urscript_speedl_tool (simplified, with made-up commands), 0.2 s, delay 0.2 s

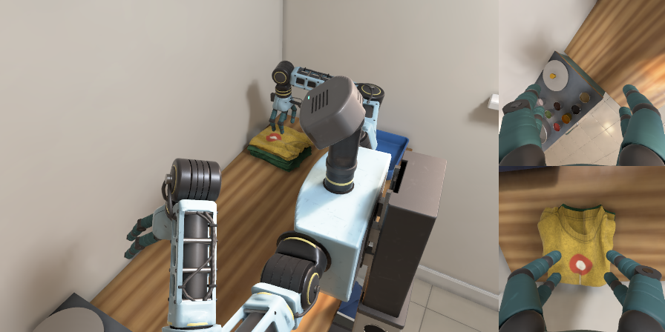R 100 830 1273, 2 100 5, -56 5 -82, 62, tips 19 -36 131, 19 42 131, -19 42 131, -19 -40 131. L -185 587 478, -39 91 16, 92 37 16, 112, tips 19 66 131, 19 -66 131, -19 -66 131, -19 67 131. Base. Camera 987, -3 63 77, 100 4 0

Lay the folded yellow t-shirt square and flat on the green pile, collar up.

right: speedl(in_tool([-0.020, 0.041, 0.016, 0.10, -0.04, 0.00]), a=5)
right: rq_move(184)
right: set_thumb([0.000, 0.001, 0.000])
right: set_index([0.000, -0.033, 0.000])
right: set_middle([0.000, -0.033, 0.000])
right: set_ring([0.000, 0.033, 0.000])
left: speedl(in_tool([0.000, 0.000, 0.000, 0.00, 0.00, 0.00]), a=5)
left: rq_move(0)
left: set_thumb([0.000, 0.000, 0.000])
left: set_index([0.000, 0.000, 0.000])
left: set_middle([0.000, 0.000, 0.000])
left: set_ring([0.000, 0.000, 0.000])
set_base([0.000, 0.000, 0.00])
